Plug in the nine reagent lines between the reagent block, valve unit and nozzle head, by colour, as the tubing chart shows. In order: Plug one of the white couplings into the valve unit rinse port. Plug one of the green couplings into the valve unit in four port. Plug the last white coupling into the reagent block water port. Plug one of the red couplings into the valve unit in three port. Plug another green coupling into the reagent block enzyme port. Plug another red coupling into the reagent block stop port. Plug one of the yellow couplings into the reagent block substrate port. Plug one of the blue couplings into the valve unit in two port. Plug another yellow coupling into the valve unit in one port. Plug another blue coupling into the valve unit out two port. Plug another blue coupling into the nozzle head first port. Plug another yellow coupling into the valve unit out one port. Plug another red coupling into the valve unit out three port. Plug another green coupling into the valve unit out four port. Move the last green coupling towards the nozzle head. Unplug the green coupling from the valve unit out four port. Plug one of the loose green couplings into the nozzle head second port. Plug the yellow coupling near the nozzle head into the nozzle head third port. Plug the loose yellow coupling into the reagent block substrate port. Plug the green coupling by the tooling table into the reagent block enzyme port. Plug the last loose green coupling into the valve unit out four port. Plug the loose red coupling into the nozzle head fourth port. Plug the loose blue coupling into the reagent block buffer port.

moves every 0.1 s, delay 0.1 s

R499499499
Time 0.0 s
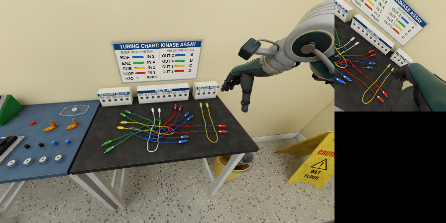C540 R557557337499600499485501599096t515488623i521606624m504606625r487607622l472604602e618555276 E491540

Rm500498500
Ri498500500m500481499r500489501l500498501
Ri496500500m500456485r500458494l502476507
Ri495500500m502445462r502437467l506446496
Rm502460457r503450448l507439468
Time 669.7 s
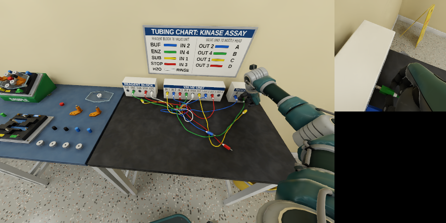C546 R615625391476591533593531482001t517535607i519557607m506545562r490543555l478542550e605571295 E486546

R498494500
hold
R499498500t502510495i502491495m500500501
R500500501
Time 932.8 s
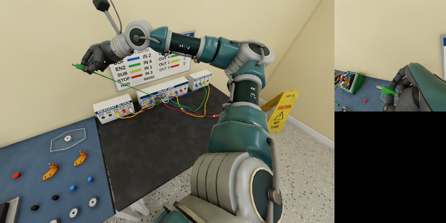C546 R434550343436552444437507578000t517536605i519557607m506545562r490543556l478542551e560541339 E451546

hold
hold
hold
R498497496
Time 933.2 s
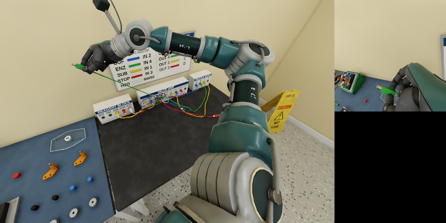C546 R434549343436552443437507577000t518536606i519557607m506545562r490543556l478542551e560541339 E451546

hold
hold
hold
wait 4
R498497495
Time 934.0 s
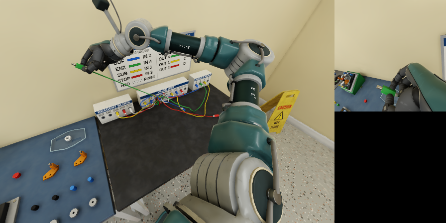C546 R434549343436552444437507577000t518536606i519557607m506545562r490543556l478542551e560541339 E451546

hold
R497496495
hold
hold
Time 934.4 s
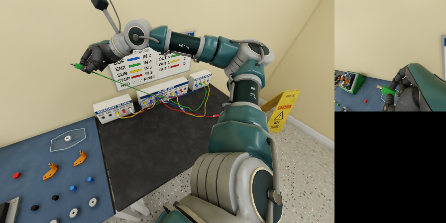C546 R433549343436552443437507577000t518536605i519557607m506545562r490543556l478542551e559540339 E451546

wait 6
R499497496
hold
R498497496
R498497496
hold
hold
hold
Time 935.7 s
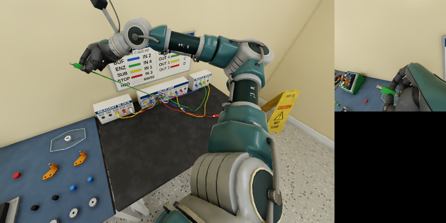C546 R433549343436552443437507577000t518536606i519557607m506545562r490543556l478542551e559540339 E451546

hold
R498497496
Ri504481487e501497499
hold
R499496496
R499497496
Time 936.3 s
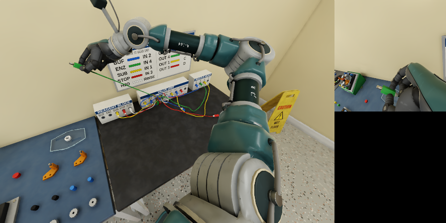C546 R433548342436552443437507577000t518536606i519557607m506545562r490543556l478542551e559539339 E451546

hold
hold
hold
R498497496
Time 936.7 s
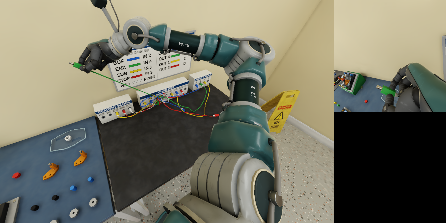C546 R433548342436552443437507577000t518536606i519557607m506545562r490543556l478542551e559539339 E451546

R498496495
R497495495
R497495495
hold
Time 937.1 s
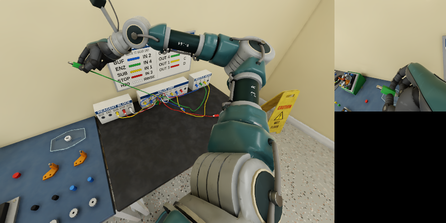C546 R432548342436552443437507577000t518536605i519557607m506545562r490543556l478542551e559538339 E451546

hold
hold
hold
hold
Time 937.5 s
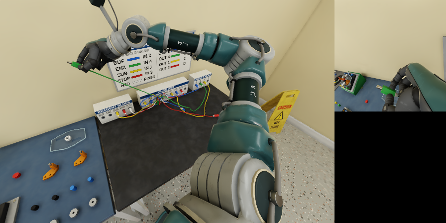C546 R432547342436552443437507578000t518536605i519557607m506545562r490543556l478542551e559538339 E451546

R498496496
R497495495
R497495495
R497496495
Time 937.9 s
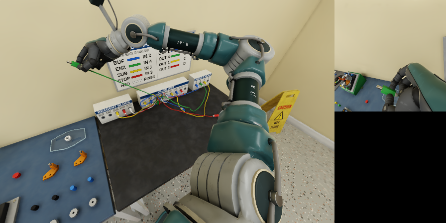C546 R432547342436552443437507577000t518536605i519557607m506545562r490543556l478542551e558538339 E451546

R498496495
hold
hold
hold
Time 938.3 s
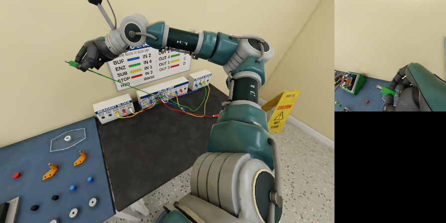C546 R431546341436552443437507578000t518536605i519557607m506545562r490543556l478542551e558538339 E451546

hold
hold
hold
hold
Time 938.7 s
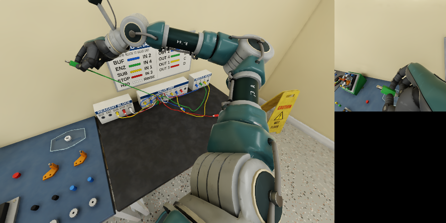C546 R431546341436552443437507577000t518536605i519557607m506545562r490543556l478542551e558538339 E451546

hold
hold
hold
hold
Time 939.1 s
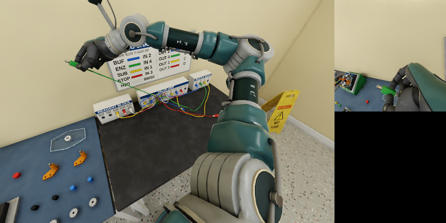C546 R431546341436552443437507577000t518536605i519557607m506545562r490543556l478542551e558538339 E451546

hold
hold
hold
hold
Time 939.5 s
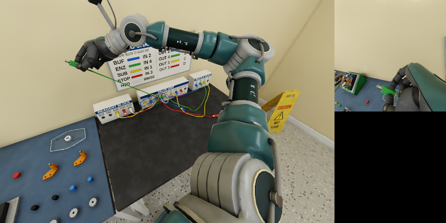C546 R431546341436552443437507577000t518536605i519557607m506545562r490543556l478542551e558538339 E451546

hold
hold
hold
hold
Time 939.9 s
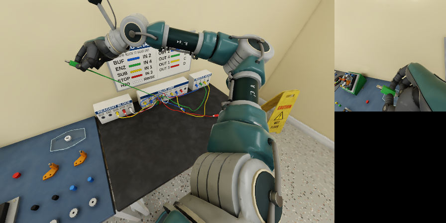C546 R431546341436552443437507577000t518536605i519557607m506545562r490543556l478542551e558538339 E451546

Rt503519490
hold
hold
hold
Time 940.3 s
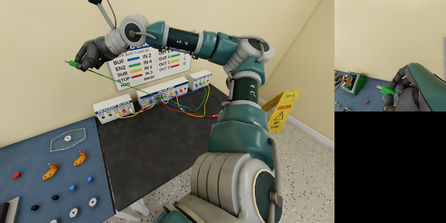C546 R431546341436552443437507577000t517536606i519557607m506545562r490543556l478542551e558538339 E451546

hold
hold
hold
hold
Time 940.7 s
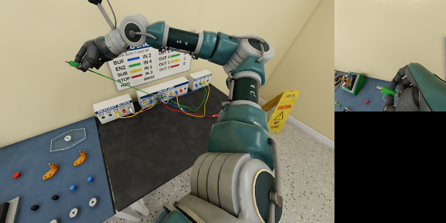C546 R431546341436552444437507577000t517536606i519557607m506545562r490543556l478542551e558538339 E451546

hold
hold
hold
hold
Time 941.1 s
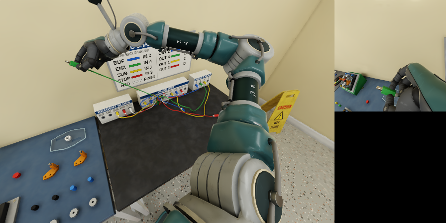C546 R431546341436552444437507577000t517536606i519557607m506545562r490543556l478542551e558538339 E451546

hold
hold
R501501498501500500500
R503504500
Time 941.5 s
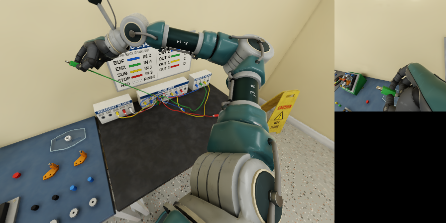C546 R432546341436552444437507577000t517536606i519557607m506545562r490543556l478542551e558538339 E451546

R504506501501501499500
R504506501t505519489
R505506501501501499500
R505509502502501498500
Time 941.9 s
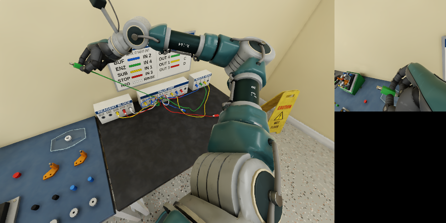C546 R433549343436553445438506578000t518536606i519557607m506545562r490543556l478542551e560540339 E451546

R505518502503505496500
R505529502504508495500
R506534502504510494500
R506535502504511493500
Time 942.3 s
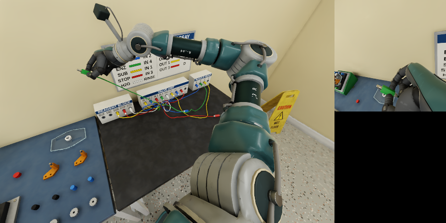C546 R436559345435559452445506583001t519535606i519557607m506545562r490543556l478542551e562542339 E451546

R506534501504511493500e502501499
R505534501504511493500
R504532499504512492500t503516492i503485490r499500499
R502530498503513492500t502511495i502489493m500500499l500501499
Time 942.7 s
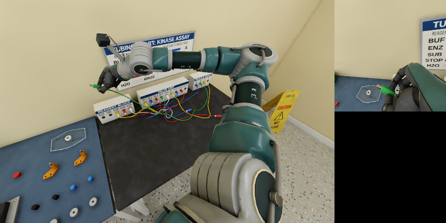C546 R438574347435568467460506591001t519535606i519557607m506545562r490543556l478542551e562542339 E451546

R501528498502514493500t502510496i502491494
R501528498502514493500t501509496i501492495
R501528497502514492500i501491495l500499500
R501528497502514492500m500500501
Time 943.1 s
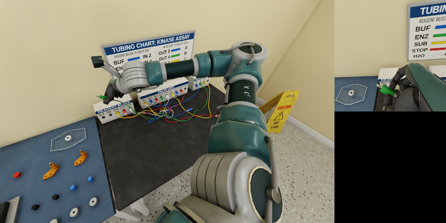C546 R439586347437576482480507598001t520535607i519557606m506545562r489543555l478543550e554541342 E451546

R501528498501514492500e473493507
R501528498500515492500e470493507
R499524498500514493500e469495506
R498522498500514494500t501511495l501500501e468497505
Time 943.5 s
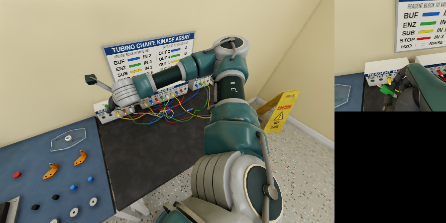C546 R439599347444583495502507600001t520535607i519557607m506545562r489543555l477542550e542539345 E451546

R498519498500514494500t501510495e468497504
R497519498499514494500e467499503
R497519498499514494500t500510495e468501502
R497519498499513494500e470502501
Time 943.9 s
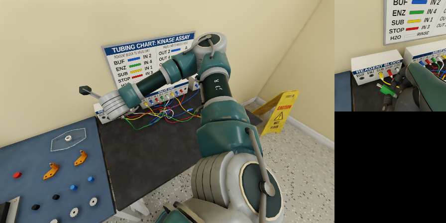C546 R439608348451587505523507597001t520535607i519557607m506545563r489543555l478542551e527538346 E451546

R497519498499513494500e470504500
R497519499498514495500e471505499
R497518499498514495500
R498517498498513495500
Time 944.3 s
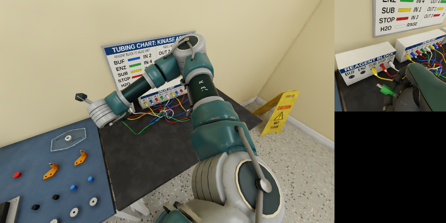C546 R438616348460591512542507590001t519535607i519557607m506545563r489543555l478542551e515540345 E451546

R498511498498508497500
hold
hold
hold
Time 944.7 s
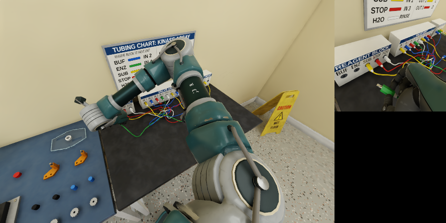C546 R438620348465593514551507586001t519535607i519557607m506545563r489543555l478542551e511541345 E451546

hold
hold
R500499499
R500499500
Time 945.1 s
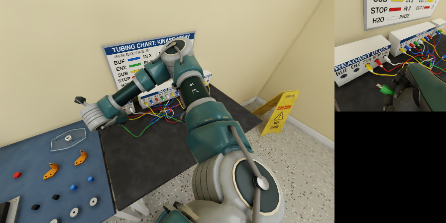C546 R437620348465593514551507586001t519535607i519557607m506545563r489543555l478542551e511541345 E451546

hold
hold
hold
hold
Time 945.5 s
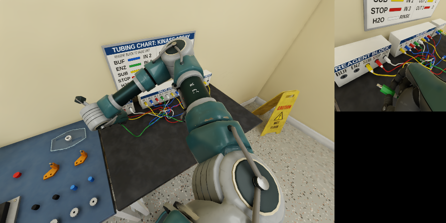C546 R437620348465593514551507586001t519535607i519557607m506545563r489543555l478542551e511541345 E451546

hold
hold
hold
hold
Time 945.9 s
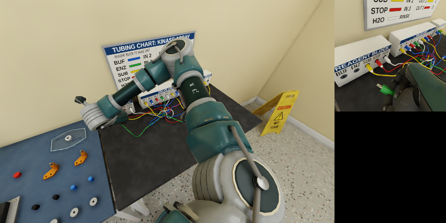C546 R437620348465593514551507586001t519535607i519557607m506545563r489543555l478542551e511541345 E451546

hold
hold
Rt499510495i501492496
hold
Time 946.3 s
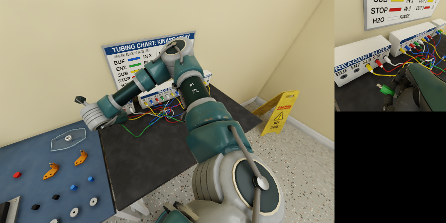C546 R437620348465593514551507586001t519535607i519557607m506545563r489543555l478542551e511541345 E451546

hold
hold
hold
hold
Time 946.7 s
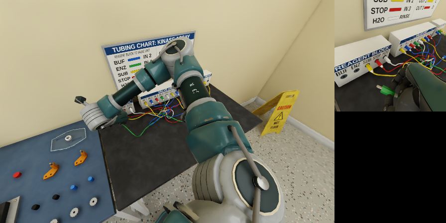C546 R437620348465593514551507586001t518535607i519557607m506545563r489543555l478542551e511541345 E451546

hold
hold
hold
hold
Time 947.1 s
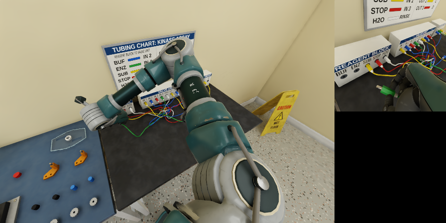C546 R437620348465593514551507586001t518535607i519557607m506545563r489543555l478542551e511541345 E451546

hold
R497505501505508498500
R493512505509516497500
R486521509513524494500t501511493i502491495
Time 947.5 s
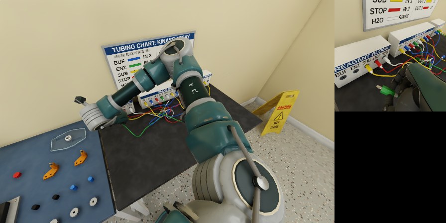C546 R436622349467592520557502582001t518535607i519557607m506545563r489543555l478542551e503543344 E451546

R484526512516529491500t501510494i502492496
R483529514515528490500t501511493i502491495
R483528515512523491500t502513493i502489494
R485522518508514494500t502515491i502487492
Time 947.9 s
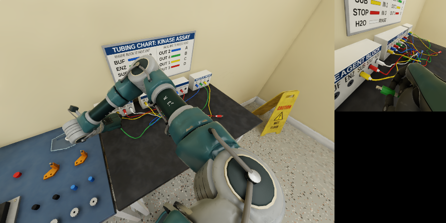C546 R431633357492588547583479552001t518535606i519557607m506545563r489543555l478542551e480557333 E451546

R486515519t502517490i502485491
R489510517501501500500t503518489i502483490
R491507513t503520487i504482488
R493503508t503518489i504483490
